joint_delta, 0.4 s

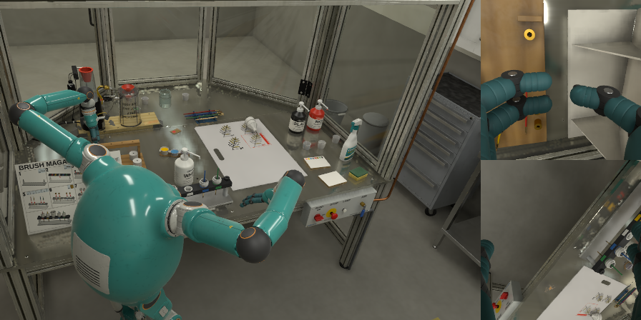R joints 74 132 -58 121 143 -83 -90, 243 -380 343, 4 41 -91, -20 90 39, 126, tips 0 -75 146, 12 74 147, -12 74 147. L joints 86 128 -86 112 -60 85 -126, 239 505 249, -4 -20 -98, -59 -79 18, 15, tips 0 17 129, 12 -16 130, -12 -15 130. Torso joints 486. Base. Camera -732 -820 1334, 71 40 -58, 56 -82 11

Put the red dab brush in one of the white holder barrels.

R499498500500499500501500t500500500i500500500m500500500 L487543401403476458289500i500500500m500500500 B500500500
